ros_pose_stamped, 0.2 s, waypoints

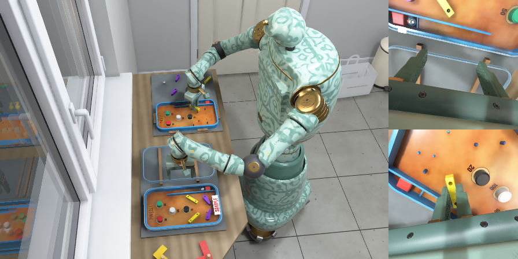R 420 -205 47, 0 0 -100, 74 67 0, 11. L 579 217 90, -1 0 -100, 99 -14 -1, 84. Base. Camera 735 1130 1425, -15 -65 -75, -97 23 0
right_pose: {position: {x: 0.4197, y: -0.2049, z: 0.0471}, orientation: {x: -0.404, y: -0.915, z: -0.001, w: 0.003}}
right_gripper: {position: 0.0107}
left_pose: {position: {x: 0.5791, y: 0.2174, z: 0.0900}, orientation: {x: -0.754, y: -0.657, z: 0.003, w: 0.003}}
left_gripper: {position: 0.0840}
base: {forward: 0.0000, left: 0.0000, turn_left: 0.000}

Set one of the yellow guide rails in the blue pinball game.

right_pose: {position: {x: 0.4191, y: -0.2047, z: 0.0396}, orientation: {x: -0.404, y: -0.915, z: -0.001, w: 0.002}}
right_gripper: {position: 0.0000}
left_pose: {position: {x: 0.5790, y: 0.2172, z: 0.0901}, orientation: {x: -0.754, y: -0.657, z: 0.003, w: 0.003}}
base: {forward: 0.0001, left: 0.0001, turn_left: 0.000}
